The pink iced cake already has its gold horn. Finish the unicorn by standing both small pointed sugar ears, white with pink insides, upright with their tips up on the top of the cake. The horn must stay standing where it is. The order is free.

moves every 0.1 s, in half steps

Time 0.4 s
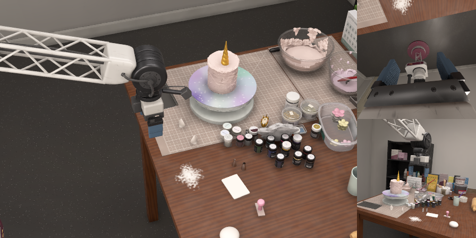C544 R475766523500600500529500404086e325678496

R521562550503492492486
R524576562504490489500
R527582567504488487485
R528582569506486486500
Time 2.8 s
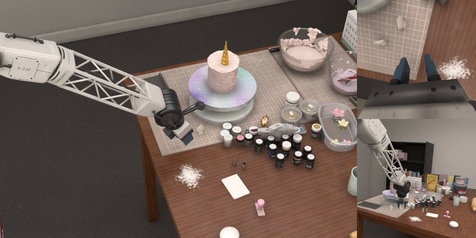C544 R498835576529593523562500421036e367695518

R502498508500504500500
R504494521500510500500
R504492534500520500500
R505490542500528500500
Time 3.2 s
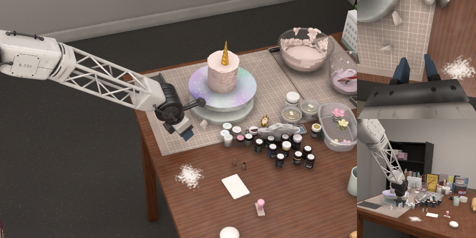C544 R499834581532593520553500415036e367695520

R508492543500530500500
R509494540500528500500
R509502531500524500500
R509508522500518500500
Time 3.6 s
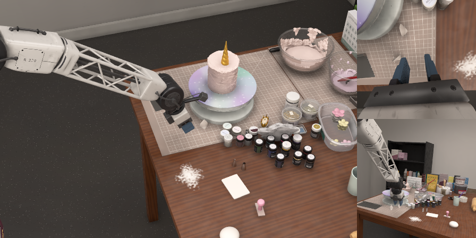C544 R501833589535593513536500407036e368697524

R508512512500510500500
R506510504
R503506501
hold
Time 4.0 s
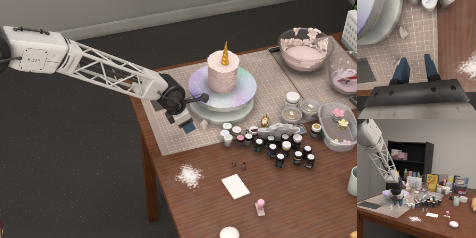C544 R502835590535593513533500406036e370698526

hold
R508502507500494496500
R515504517503490492500
R522508522505482488500
R523510524506478486500
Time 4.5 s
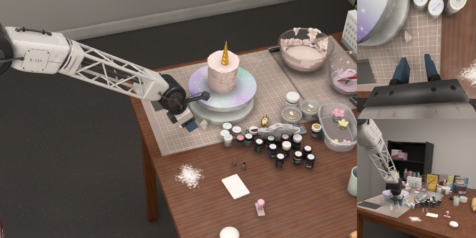C544 R505836593539591517540500408036e372699527

R523512524508476485500
R522514522508478485494
R526522521506486490500
R528528520504492494491
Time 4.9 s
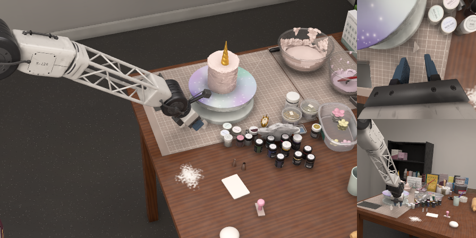C544 R510839598544586528553500415036e376702528

R527528518
R525524514
R519518511
R513512507
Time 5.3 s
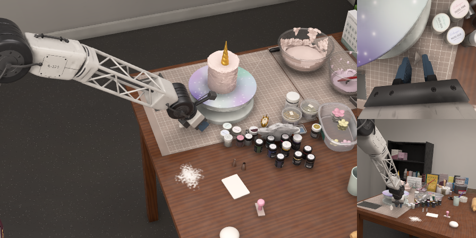C544 R515844601544585529554500416027e382706531

R507506505
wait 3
R500500500500500500497
hold
hold
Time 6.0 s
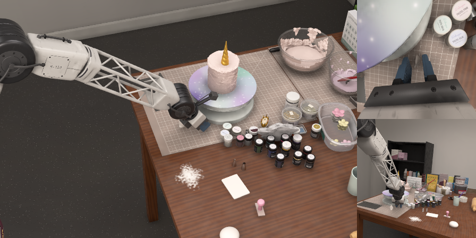C544 R516845602544585529554500416027e383707532

hold
hold
R500500500500500500497
hold
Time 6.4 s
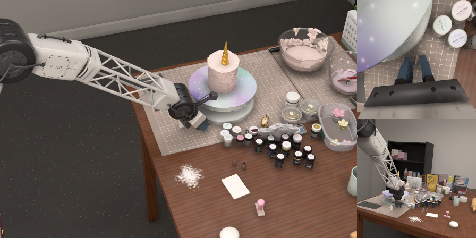C544 R516845602544585529554500416021e383707532

R500500500500500500497
hold
R499500498500500500497
hold
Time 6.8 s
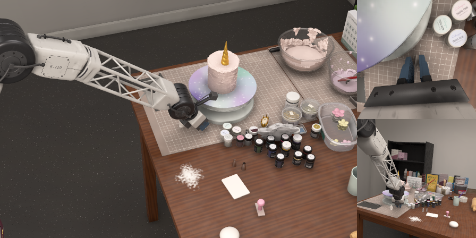C544 R515845601544585529554500416015e383707532

R500500500500500500497
hold
R500500500500500500497
hold
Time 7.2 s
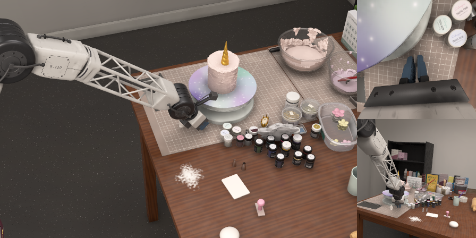C544 R516845601544585529554500416009e383707532

R500500500500500500497
hold
hold
R497494499
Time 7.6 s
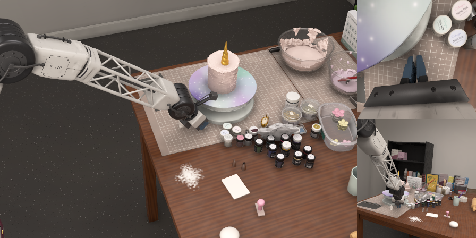C544 R515845601544585529554500416006e383707532

R491482496
R483460493
R476436492500502500500
R475420499500510500500
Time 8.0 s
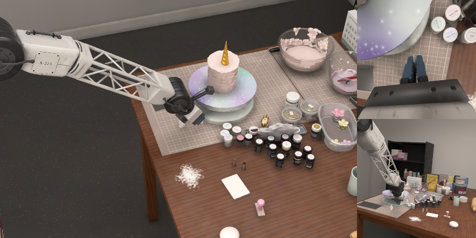C544 R512835600545585528553500415006e377703529

R479416506500522500500
R486418516500530500500
R493414526500536500500
R498414537500538500500
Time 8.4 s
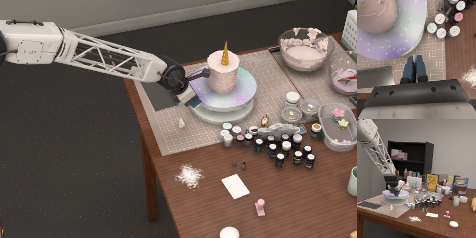C544 R509817604550585517533500406006e367696528

R505416545500540500500
R509420549500540500500
R512424555500540500500
R514426555500540500500
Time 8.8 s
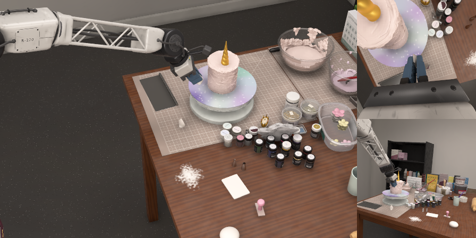C544 R511800615553585502504500400006e364696532

R518428558500538500500
R520430557500536500500
R524432557500534500500
R529438553500528500500
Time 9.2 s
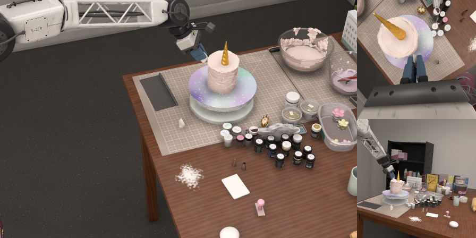C544 R515785627552585488478500402006e368699541

R532452546500516500500
R534466532
R530486516
R524498504500500500500
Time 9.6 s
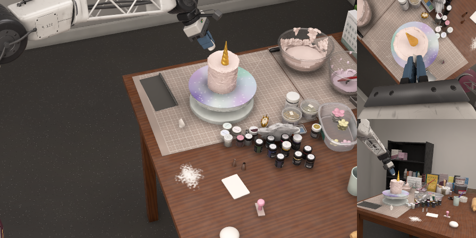C544 R521779633551585486474500403006e374703547

R513502500
hold
R500500500
hold
R502506499
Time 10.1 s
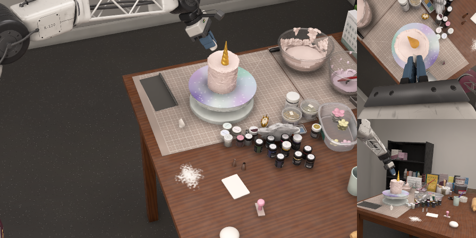C544 R522780633551585486474500404006e375704547

R506522499
R508538498
R508546498
R508542498
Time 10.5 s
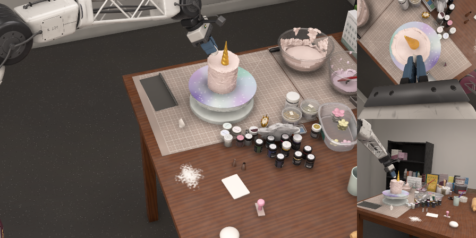C544 R524786633551585486474500404006e377705548

R506538499
R504530498
R502520499
R500512500
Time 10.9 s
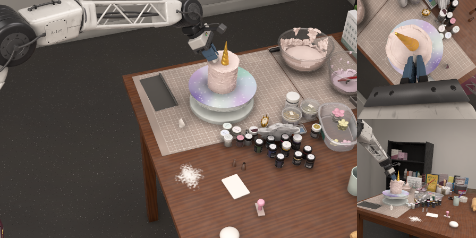C544 R525793632551585486474500403006e379707549

R500506500
hold
hold
R501502502500500500517
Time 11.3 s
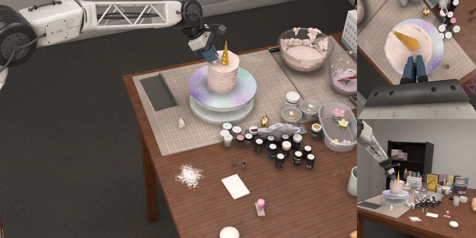C544 R525793632551585486474500403006e379707549

hold
hold
hold
R500500500
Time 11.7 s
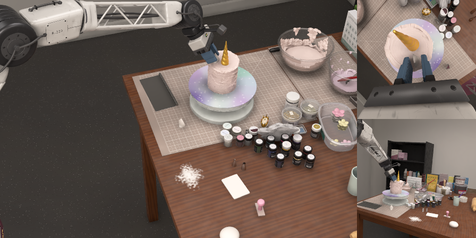C544 R525794632551585486474500403023e379707549

hold
R496494500
R480484501
R462480499500500500503
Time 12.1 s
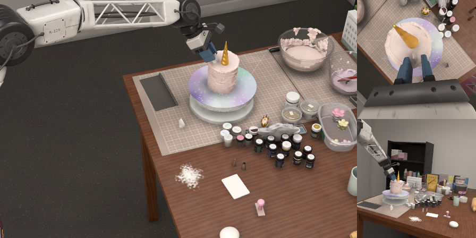C544 R522792633551585486474500403023e378706549

R437496491
R420522480501506502507
R416546471503518505500
R420566466504528512512
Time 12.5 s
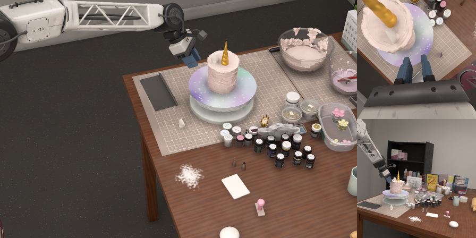C544 R506798627548586483466500406023e368701544

R427576465504534513500
R432578463506536513513
R438582462506538513500
R445582463508536512500
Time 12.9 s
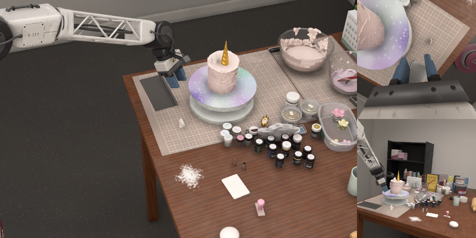C544 R492814619534591476442500418036e366701543

R455586464507530510500
R467580465505520506500
R482572469502510504500
R495554478
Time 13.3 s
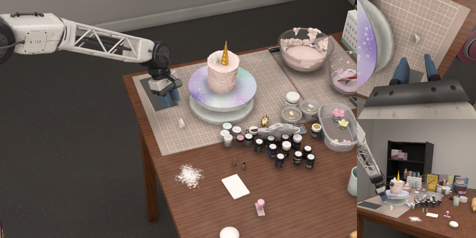C544 R487830612528593475433500426036e367702542

R502540486e517504507
R504524491
R504512496
hold
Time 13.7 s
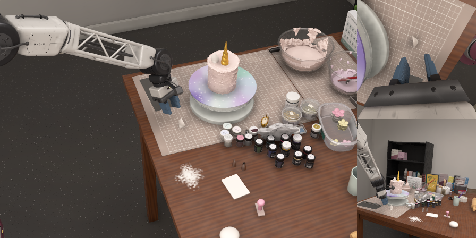C544 R487835611528593475433500426036e370703543

hold
R509510491500500500495
R519522484500502500486
R525532478
R525532478500500500480
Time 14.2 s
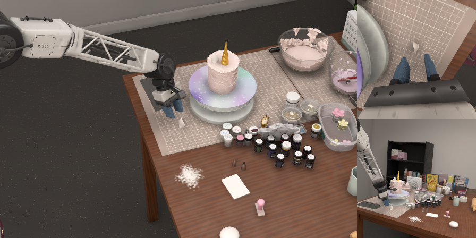C544 R491839608528593475432500427028e373705543

R521532480
R518526482
R513520487
R510512493
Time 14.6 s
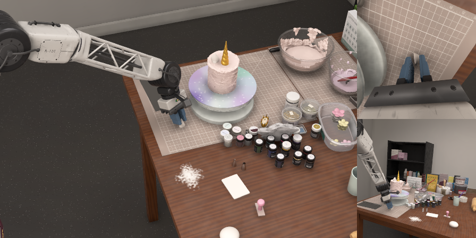C544 R495845604527593475432500426016e377707544

R504506498
hold
hold
R500500500500500500497
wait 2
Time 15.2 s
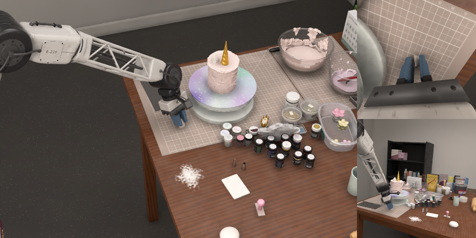C544 R495845604528593475432500426016e377708544

hold
R500500500500500500497
hold
R500500500500500500497
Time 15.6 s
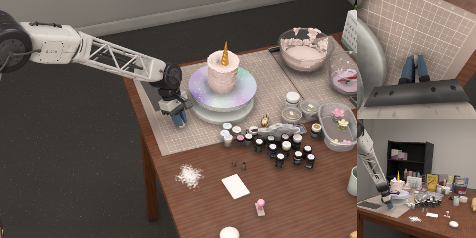C544 R495845604528593475432500426011e377708544

hold
R500500500500500500497
hold
R500498500
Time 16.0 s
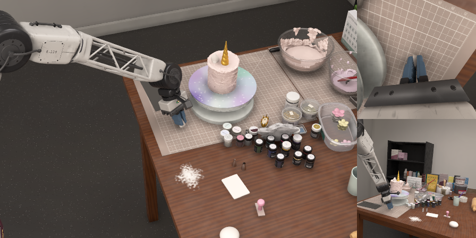C544 R495845604528593475432500426007e377708544

R498488501
R497472504
R497448508500506500500
R498428514500512500500
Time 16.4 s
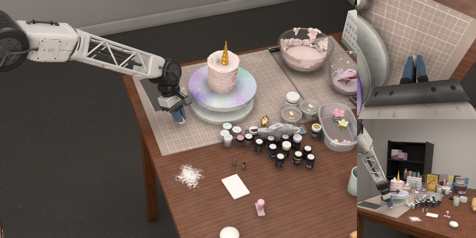C544 R495840605527593474431500428007e375706543

R501410524500520500500
R504404534500528500500
R507406546500532500500
R512410555498532501500
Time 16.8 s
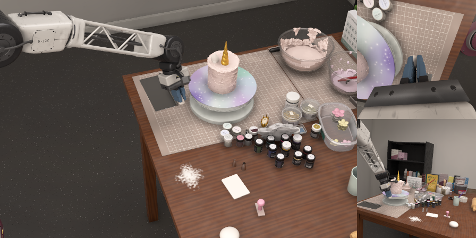C544 R495820612522593470419501441007e372703543

R515416562498532501500
R520420566500534500500
R524424571500534500500
R531428570500534500500
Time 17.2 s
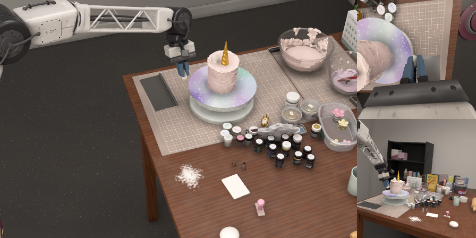C544 R499803626514593465407500463007e376706550

R542432566500532500500
R553436561500532500500
R565444554500532500500
R574452545500532500500
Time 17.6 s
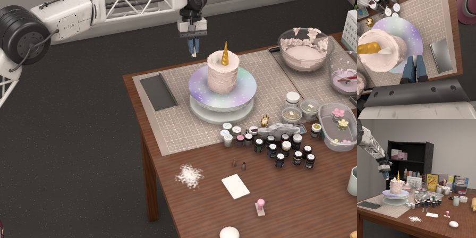C544 R509789639505593463401500486007e387716560

R579462532500530500500
R579470523500528500500
R580476516500526500500
R579482510500522500500
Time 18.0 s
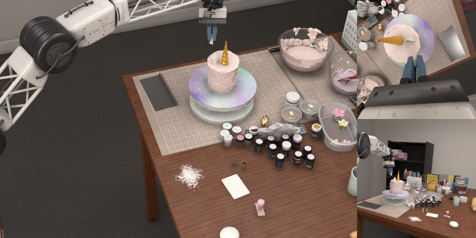C544 R525781645497593463400500507007e403731569

R575486503500516500500
R567494491499510498500
R554500482
R533506477
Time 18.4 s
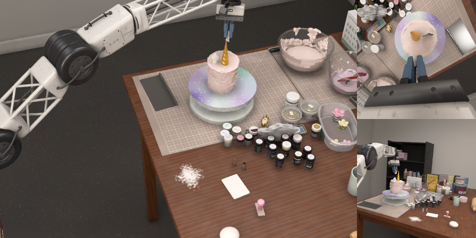C544 R539779645494593463401500516007e415745572

R513508478500500500500
hold
hold
R500502500
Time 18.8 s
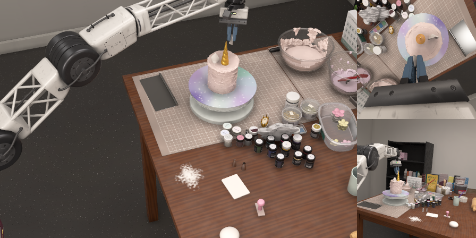C544 R541780642494593463401500516007e416744571

hold
R502502499
R500516496
R498534492
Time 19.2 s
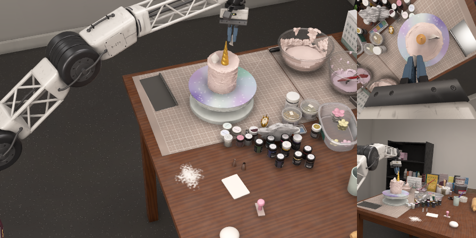C544 R541781641494593463401500516007e416744570

R497544490
R498546492
R499536494
R498530496
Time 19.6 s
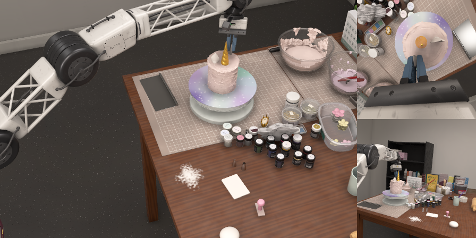C544 R540790639494593463401500516007e415742569

R499524498
R500516500
hold
hold
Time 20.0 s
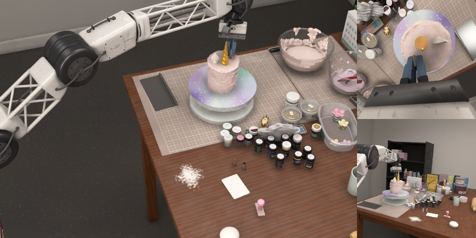C544 R540794639494593463401500516007e415743569

hold
hold
R500500500500500500516
hold
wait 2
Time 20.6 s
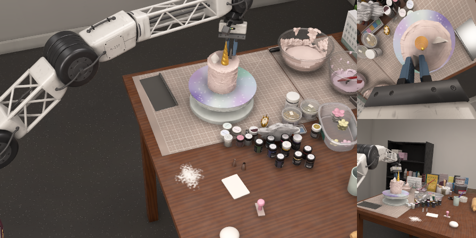C544 R540794639494593463401500516022e415743569

hold
hold
R500492504
R502480513
R497464521500500500507
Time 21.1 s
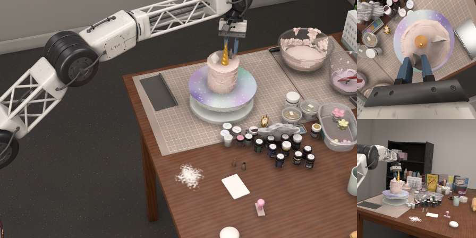C544 R540792640494593463401500516023e415743570

R491450527
R479438526500500500528
R472438521
R467444514500500500529
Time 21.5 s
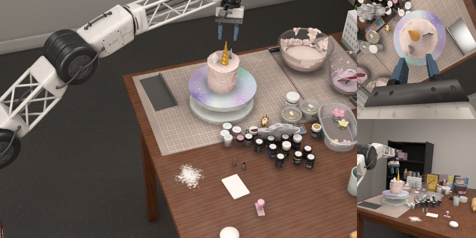C544 R537780646494593463401500516050e413743572

R469456509
R473466505500500500506
R479478504
R487488502
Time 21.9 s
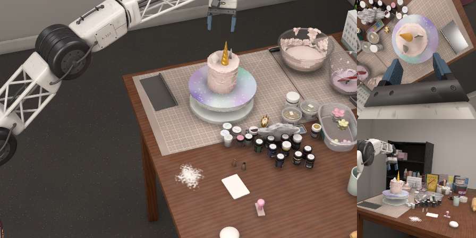C544 R531772647494593463401500516070e409738572

R496494500
hold
hold
hold
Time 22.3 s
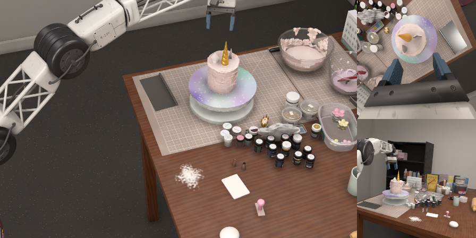C544 R530772647494593463401500516070e409737571

hold
hold
hold
hold
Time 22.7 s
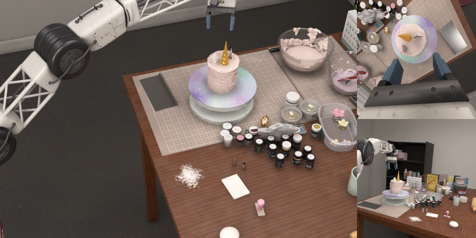C544 R530772647494593463401500516070e409737571

hold
hold
hold
hold
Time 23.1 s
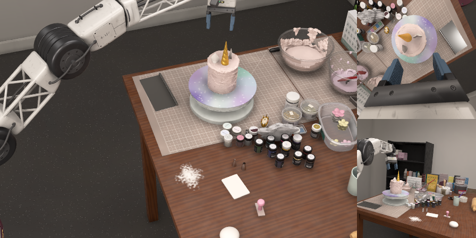C544 R530772647494593463401500516070e409737571

done
